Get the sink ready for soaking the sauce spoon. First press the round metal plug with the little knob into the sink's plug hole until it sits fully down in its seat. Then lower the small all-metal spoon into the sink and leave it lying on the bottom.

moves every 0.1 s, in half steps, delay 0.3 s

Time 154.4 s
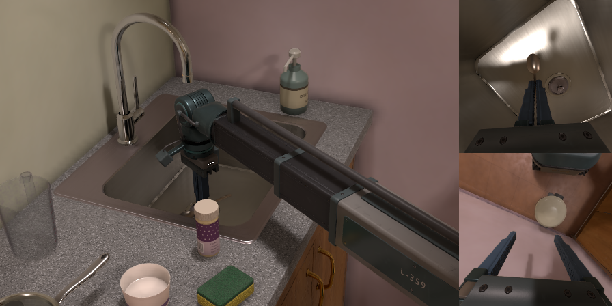C532 R674725541500600500400500507080e673662515 L478725550500600500437500578003e492662529

R501546498e500546500 L501546498e500546500
R501534498e500538500 L501534498e502538501
R501518498e500520500 L501516498e502520501
hold
hold
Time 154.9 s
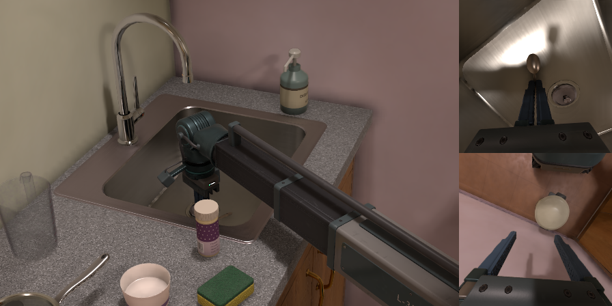C532 R674738541500600500400500507080e673675515 L478738550501600500437500578003e492675529

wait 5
L500498500500500500527
hold
hold
hold
hold
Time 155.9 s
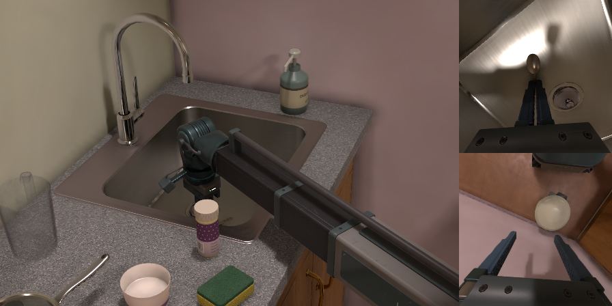C532 R674740541500600500400500507080e673677515 L478740550501600500437500578003e492677529

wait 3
R501496498 L501496498
R501488498e500492500 L501488498e501492498
R501476498e500480500 L501476498e501480498
R501464498e500466500 L500462497e501466498
R500452497e500460500 L500452497e500460497
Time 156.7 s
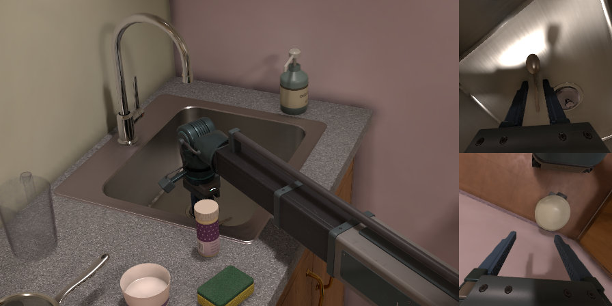C532 R674740541500600500400500507080e673677515 L478740550501600500437500578030e492677529

R500442497e500454500 L500442497e501454498
R500436500e500454500 L501436498e501454498
R500440500e499454502 L501438498e500454500
R501438498e500454500 L501438498e500454500
R501440498e500454500 L501438498e500454500
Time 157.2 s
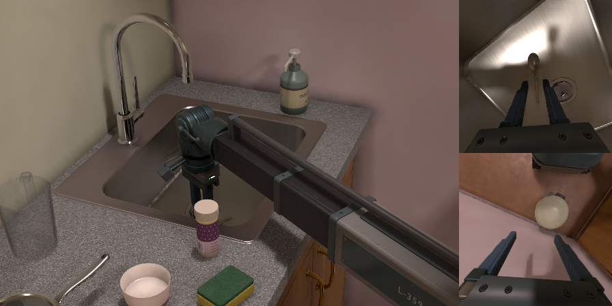C532 R674731540500600500400500507080e673669515 L478732550501600500437500578030e492669529

R501438498e500454500 L501438498e500454500
R501440498e500454500 L501438498e500454500
R500438497e500454500 L501438498e500454500
R501438498e500454500 L501438498e500454500
R501440498e500454500 L501438498e500454500
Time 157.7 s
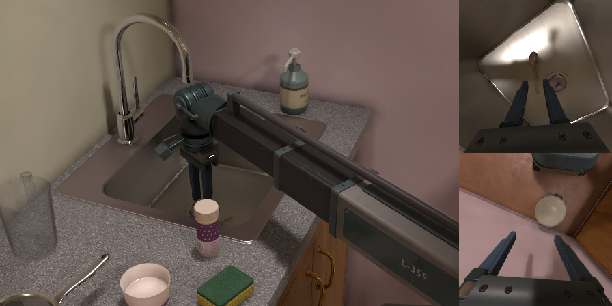C532 R674719541500600500400500507080e673656515 L478719550501600500437500578030e492656529

R501440498e500454500 L501438498e500454500
R501440498e500454500 L501438498e500454500
R501442498e500454500 L500440497e500454500
R501448498e500454500 L500448497e500454500
R500462497e500464500 L500460497e500464500
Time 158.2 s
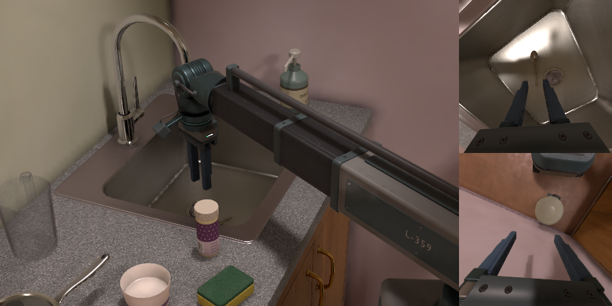C532 R674706541500600500400500507080e673644515 L478707550501600500437500578030e492644529

R500478497e500482500 L501478498e500482500
R501494498
hold
hold
hold
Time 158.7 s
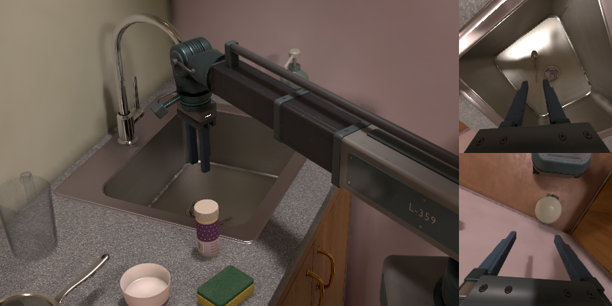C532 R674696541500600500400500507080e673634515 L478697550500600500437500578030e492634529

hold
hold
hold
hold
hold
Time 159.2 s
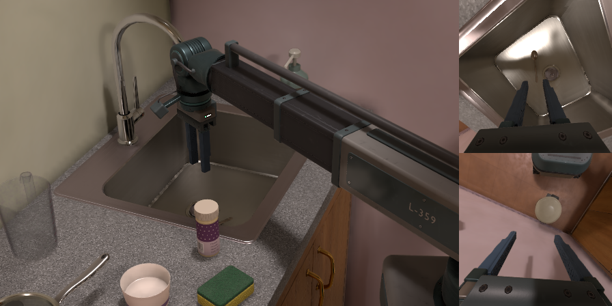C532 R674697541500600500400500507080e673634515 L478697550501600500437500578030e492634529

hold
hold
hold
hold
hold
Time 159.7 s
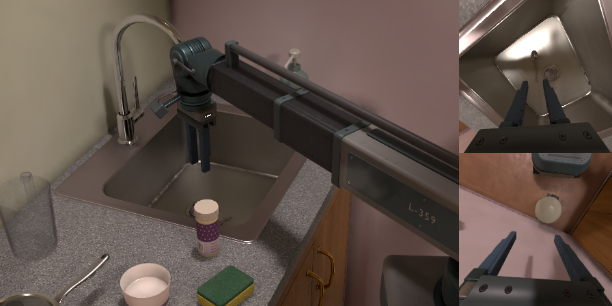C532 R674697541500600500400500507080e673634515 L478697550501600500437500578030e492634529

done
